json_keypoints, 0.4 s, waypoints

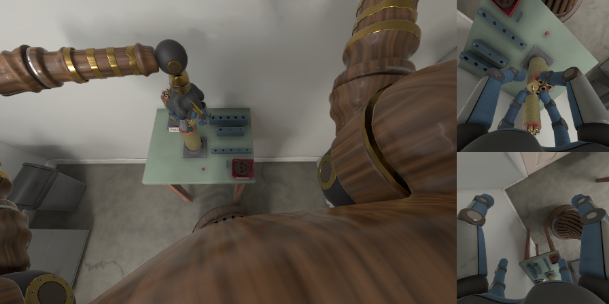R 108 -751 427, 0 0 -100, 0 100 0, 195, tips 0 -110 179, 109 0 179, 0 109 179, -109 0 179. L 531 -42 240, 0 0 -100, -88 48 0, 47, tips 0 33 179, 34 -1 179, 0 -34 179, -33 0 179. Base. Camera 93 -26 822, 39 -16 -91, -37 -93 0
{"right": {"points": [108.2, -751.3, 547.1, 108.0, -858.8, 426.9, 108.1, -643.4, 427.3], "thumb": [0.0, -109.6, 178.9], "index": [109.4, 0.0, 179.0], "middle": [0.0, 109.4, 179.0], "ring": [-109.4, 0.0, 179.0]}, "left": {"points": [531.3, -42.1, 359.7, 501.2, -25.7, 239.9, 560.5, -58.0, 239.6], "thumb": [0.0, 33.4, 179.0], "index": [33.9, -0.5, 178.7], "middle": [-0.1, -33.7, 178.7], "ring": [-33.3, 0.3, 179.0]}, "base": [0.0, 0.0, 0.000]}

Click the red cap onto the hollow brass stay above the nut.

{"right": {"points": [108.1, -751.5, 547.1, 107.9, -858.9, 426.8, 108.0, -643.5, 427.3]}, "left": {"points": [519.2, -39.5, 397.5, 495.8, -26.4, 277.6, 541.9, -52.1, 277.4], "thumb": [0.0, 25.2, 179.0], "index": [26.1, 0.2, 178.8], "middle": [-0.2, -25.9, 178.8], "ring": [-24.9, 0.3, 179.1]}, "base": [0.0, 0.1, 0.000]}
